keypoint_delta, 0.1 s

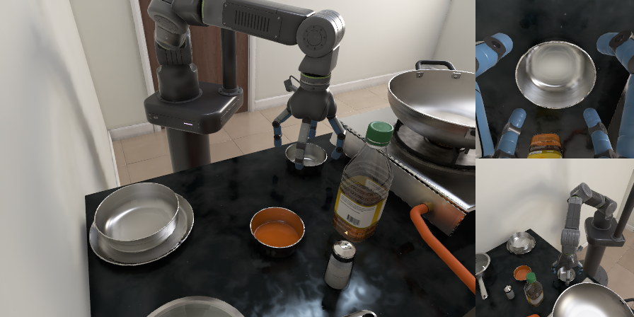R 152 405 613, 0 100 0, 93 0 -37, 115, tips 0 -66 147, 66 0 147, 0 65 147, -66 0 147. Camera 1323, -1 58 82, 100 1 0

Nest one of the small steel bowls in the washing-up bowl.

R500512500506500497493500502t500506500i495500500m500496500r506500500
